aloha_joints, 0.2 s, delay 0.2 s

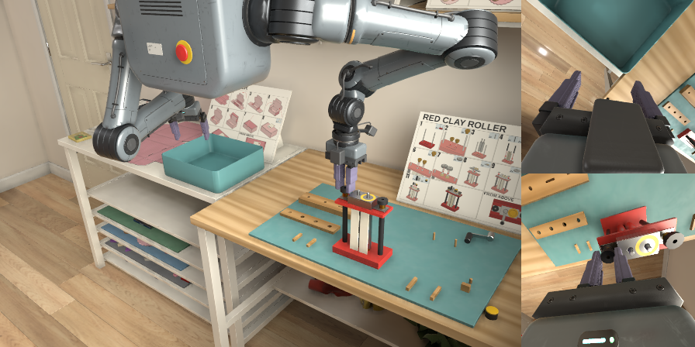R joints 75 51 -116 132 -66 -31 -10, 252 -221 204, -1 0 -100, -7 -100 0, 24. L joints -31 -3 14 137 42 -91 -25, 255 382 227, 23 12 -96, 49 -87 2, 94. Torso joints 685. Base. Camera -712 -811 783, 66 61 -43, 65 -76 -7
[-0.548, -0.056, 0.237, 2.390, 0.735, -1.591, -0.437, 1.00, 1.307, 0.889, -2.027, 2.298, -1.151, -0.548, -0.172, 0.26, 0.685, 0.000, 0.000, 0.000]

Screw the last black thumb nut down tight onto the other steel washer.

[-0.550, -0.056, 0.236, 2.391, 0.735, -1.591, -0.435, 1.00, 1.244, 0.910, -1.946, 2.294, -1.198, -0.547, 0.739, 0.00, 0.684, 0.000, 0.000, 0.000]
